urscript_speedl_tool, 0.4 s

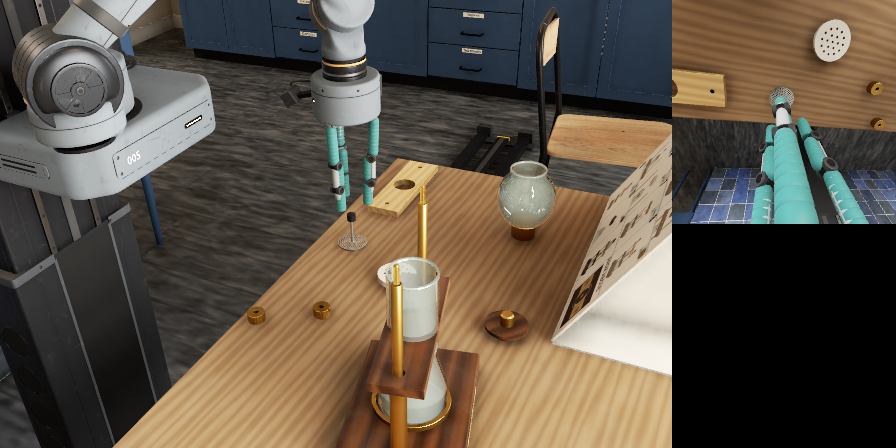R -7 547 979, 0 100 -1, 38 -1 -93, 37. Camera 638, -3 52 85, 100 6 0

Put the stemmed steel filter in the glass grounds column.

speedl(in_tool([-0.002, -0.001, 0.070, 0.01, 0.00, 0.00]), a=5)
rq_move(181)
